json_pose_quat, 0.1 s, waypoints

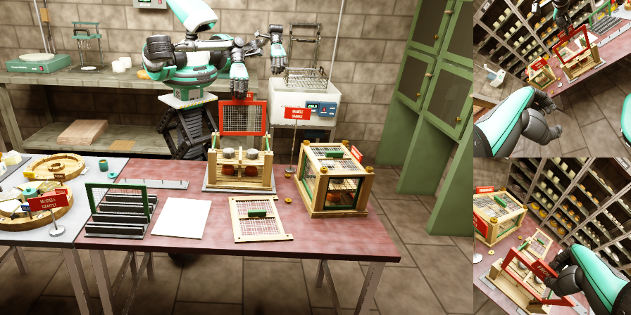R 482 -82 356, 4 -2 -100, 81 -58 4, 3, tips 15 35 124, 21 54 126, 4 53 125, -12 50 122, -27 50 109. L 323 307 384, 0 0 -100, -79 61 0, 32, tips 15 -24 124, 21 -70 125, 4 -70 125, -13 -71 122, -28 -73 109. Base. Camera 1419 -1028 766, -63 62 -47, 69 72 3
{"right": {"position": [0.482, -0.082, 0.356], "rotation": [0.018, 0.889, 0.457, 0.013], "gripper": 0.003, "thumb": [0.015, 0.035, 0.124], "index": [0.021, 0.054, 0.126], "middle": [0.004, 0.053, 0.125], "ring": [-0.012, 0.050, 0.122], "little": [-0.027, 0.050, 0.109]}, "left": {"position": [0.323, 0.307, 0.384], "rotation": [0.002, 0.443, -0.896, -0.002], "gripper": 0.032, "thumb": [0.015, -0.024, 0.124], "index": [0.021, -0.070, 0.125], "middle": [0.004, -0.070, 0.125], "ring": [-0.013, -0.071, 0.122], "little": [-0.028, -0.073, 0.109]}, "base": [0.000, 0.000, 0.000]}

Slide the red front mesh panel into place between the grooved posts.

{"right": {"position": [0.482, -0.082, 0.368], "rotation": [0.018, 0.891, 0.453, 0.013], "gripper": 0.000, "thumb": [0.015, 0.049, 0.119], "index": [0.021, 0.045, 0.122], "middle": [0.004, 0.050, 0.124], "ring": [-0.012, 0.048, 0.121], "little": [-0.028, 0.051, 0.109]}, "left": {"rotation": [0.002, 0.441, -0.897, -0.003], "thumb": [0.015, -0.023, 0.124], "index": [0.021, -0.071, 0.125], "ring": [-0.013, -0.070, 0.122], "little": [-0.028, -0.072, 0.109]}}
